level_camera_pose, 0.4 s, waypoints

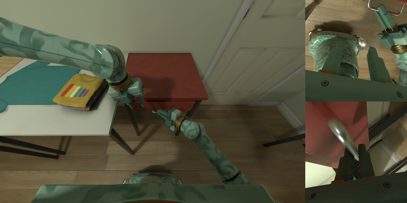R 43 526 293, -70 33 64, 1 89 -45, 10. L -66 357 237, 25 97 0, 97 -25 1, 40. Base. Head 0 55. Camera 1227, 0 82 58, 100 0 0
R511631323430533564501589455010 L484589309525597500597475501040 B500500500 E500500

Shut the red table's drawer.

R511632328431532565500590455000 L483589309525597500597475501040 E499501
